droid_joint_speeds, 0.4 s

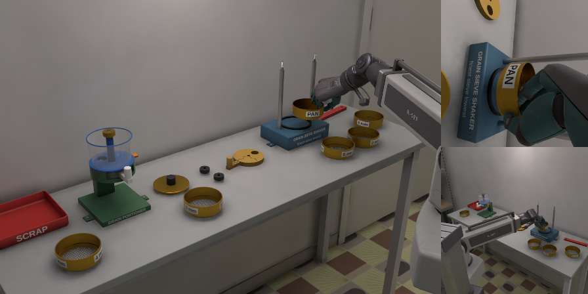R joints 44 95 19 29 -54 -92, 551 -394 125, 25 -54 -80, 90 45 -2, 0, tips 18 46 119, 22 59 122, 4 57 122, -12 68 120, -27 76 107. Torso joints 503. Camera -3 1144 765, 47 -77 -44, -85 -52 0

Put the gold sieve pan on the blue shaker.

[0.02, -0.02, -0.002, 0.06, -0.03, -0.09, 1.00, 0.000, 0.000, 0.000, 0.000, 0.000, 0.000, 0.000, 0.000, 0.000, 0.000, 0.000, 0.000, 0.000, 0.000, 0.000, 0.000]
